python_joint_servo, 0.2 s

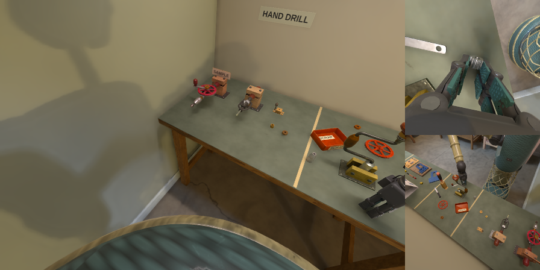R joints 144 49 12 124 -76 -48 1, 579 -371 801, 0 0 -100, -71 71 0, 22. Torso joints 541. Base. Camera 121 36 1389, 60 32 -73, 47 -88 0
arm.servo_j([2.509, 0.861, 0.214, 2.169, -1.321, -0.841, 0.024])
arm.gripper.move(0.022)
torso.move(0.541)
base.move(0.000, 0.000, 0.000)

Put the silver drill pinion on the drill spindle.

arm.servo_j([2.525, 0.858, 0.224, 2.172, -1.301, -0.858, -0.014])
arm.gripper.move(0.002)
